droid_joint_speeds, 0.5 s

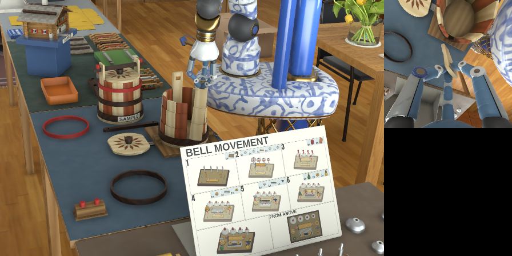R joints -45 11 22 118 -9 55 -124, 225 322 262, 3 -6 -100, -96 -28 -1, 6, tips 0 -9 145, 14 8 147, -8 5 144. Torso joints 579. Base. Camera 341 1925 899, -5 -89 -44, -100 4 4

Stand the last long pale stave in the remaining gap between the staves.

[0.20, -0.06, 0.09, 0.09, -0.01, -0.03, -1.10, 1.00, 0.000, 0.000, 0.000, 0.000, 0.000, 0.000, 0.000, 0.000, 0.000, 0.000, 0.000, 0.000, 0.000]
